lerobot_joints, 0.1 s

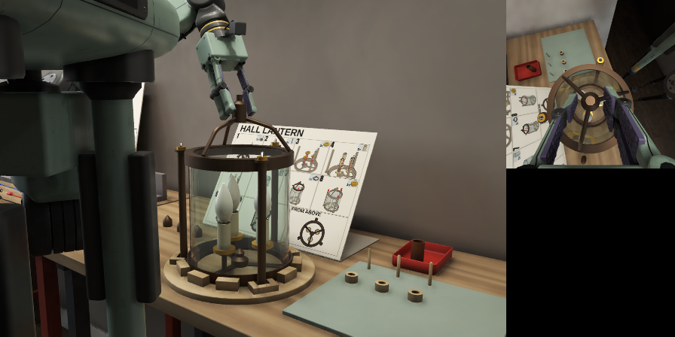R joints -34 112 52 98 32 103 48, 498 -210 330, -38 -33 -87, -66 75 0, 42. Torso joints 607. Base. Camera -378 -348 367, 98 12 -18, 12 -99 0
{"j1.pos": -34.1, "j2.pos": 111.9, "j3.pos": 51.7, "j4.pos": 97.8, "j5.pos": 32.4, "j6.pos": 103.0, "j7.pos": 48.0, "grip.pos": 35, "t1.pos": 607.2, "forward.pos": 0.0, "left.pos": 0.0, "turn_left.pos": 0.0}

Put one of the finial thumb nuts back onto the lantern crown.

{"j1.pos": -34.0, "j2.pos": 112.3, "j3.pos": 51.5, "j4.pos": 96.5, "j5.pos": 32.2, "j6.pos": 103.9, "j7.pos": 48.3, "grip.pos": 35, "t1.pos": 607.3, "forward.pos": -0.2, "left.pos": 0.1, "turn_left.pos": 0.0}
